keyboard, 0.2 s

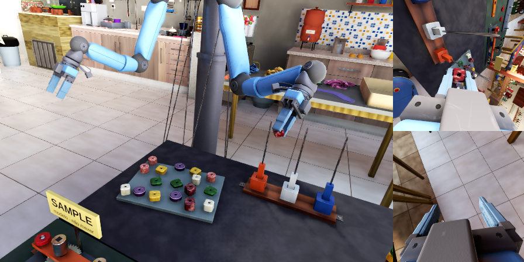R -571 348 1021, -38 82 -43, -75 0 67, 94. L 285 323 719, -48 74 -47, -60 -67 -44, 28. Base. Camera 536, 3 43 90, 100 -6 0

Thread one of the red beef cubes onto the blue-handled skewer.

L> d18 r14 s9 k5 e5 l5 x3
